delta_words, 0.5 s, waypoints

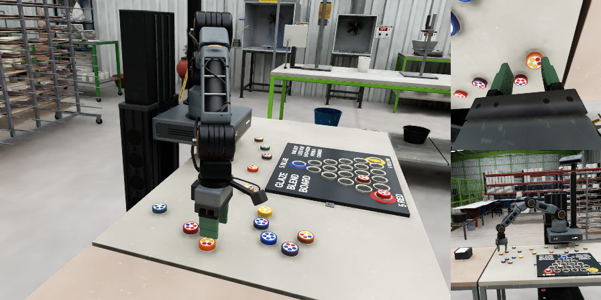R -9 412 644, 1 100 1, -31 1 -95, 52. Base. Camera 464, 1 35 94, 100 -4 0

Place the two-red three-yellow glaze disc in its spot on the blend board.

R left 14 down 11 near 11 tipaway 0 B500500500
